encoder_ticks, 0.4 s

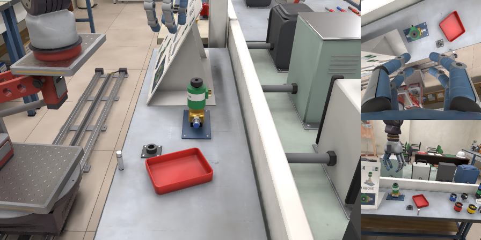R joints 37 23 90 0 67 65, 748 -341 263, 0 0 -100, -20 -98 0, 38, tips 18 -29 147, 18 25 147, -18 25 147, -18 -25 147. Torso joints 370. Base. Camera 866 -1019 463, -12 83 -54, 99 13 -2
2469,2312,3070,2048,2809,2785,38,18,-29,147,18,25,147,-18,25,147,-18,-25,147,370,0,0,2048

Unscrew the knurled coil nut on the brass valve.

2437,2366,3086,2050,2736,3342,36,18,-26,147,18,26,147,-18,26,147,-18,-26,147,370,0,0,2048
